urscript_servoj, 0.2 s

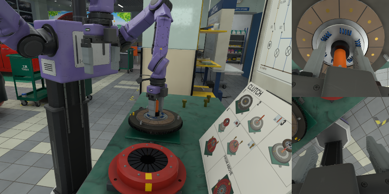R joints 150 48 51 123 -24 -98 88, 387 -176 309, 0 0 -100, 0 -100 0, 94. L joints 132 10 32 115 -43 -44 74, 420 97 89, 0 0 -100, -1 -100 0, 53. Torso joints 762. Base. Camera 823 -564 401, -54 78 -30, 81 58 4
servoj([2.6188, 0.8441, 0.8977, 2.1433, -0.4132, -1.7053, 1.5365]) # right
rq_move(0) # right
servoj([2.3039, 0.1780, 0.5602, 2.0015, -0.7431, -0.7664, 1.3001]) # left
rq_move(112) # left
set_torso([0.762])
set_base([0.000, 0.000, 0.0000])

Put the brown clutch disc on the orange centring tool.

servoj([2.6173, 0.8433, 0.8976, 2.1421, -0.4138, -1.7047, 1.5357]) # right
servoj([2.3003, 0.1763, 0.5584, 2.0001, -0.7439, -0.7644, 1.2993]) # left
rq_move(110) # left
set_base([0.000, 0.000, -0.0003])
